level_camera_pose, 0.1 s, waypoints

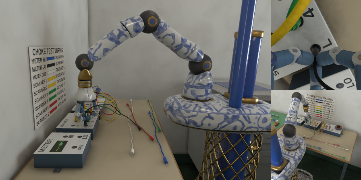R -211 326 859, -1 100 1, 54 1 -84, 6, tips 0 -12 133, 9 5 133, -10 6 133. Base. Camera 1210, 1 21 98, 100 -3 0
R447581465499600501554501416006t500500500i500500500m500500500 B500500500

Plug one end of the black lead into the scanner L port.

R447583465500600500554500416000t500506497i492496495m508496495
